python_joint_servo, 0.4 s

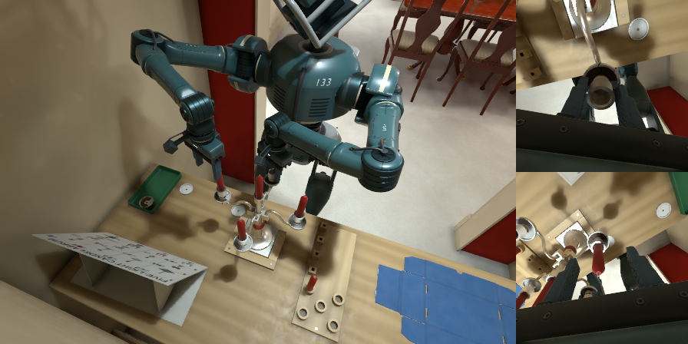R joints 117 41 -107 107 -70 86 81, 427 -160 361, 0 0 -100, -31 -95 0, 66. L joints 94 10 -99 123 -94 81 -91, 272 -19 238, 4 0 -100, -41 -91 -2, 38. Torso joints 442. Base. Camera 840 176 961, -59 -26 -77, -41 91 1
right.servo_j([2.041, 0.711, -1.859, 1.871, -1.226, 1.502, 1.410])
right.gripper.move(0.066)
left.servo_j([1.642, 0.172, -1.733, 2.141, -1.634, 1.422, -1.588])
left.gripper.move(0.038)
torso.move(0.442)
base.move(0.000, 0.000, 0.000)

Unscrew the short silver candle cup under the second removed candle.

left.servo_j([1.655, 0.171, -1.743, 2.140, -1.627, 1.407, -2.495])
